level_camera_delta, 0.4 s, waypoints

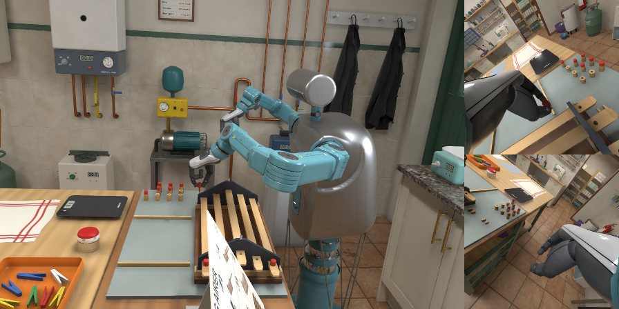R 13 467 1682, 2 98 -17, -99 0 -16, 14, tips 15 27 125, 15 67 126, 7 43 74. L -82 513 1232, -2 98 18, 100 0 8, 3, tips 15 -34 124, 16 -60 125, 7 -45 63. Base. Camera 1516, 2 31 95, 100 -6 0

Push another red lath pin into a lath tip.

R500501500498500499499t500500500i500500500m500500500 L545478410500500499497t500498500i500502499m500500503 B500500500
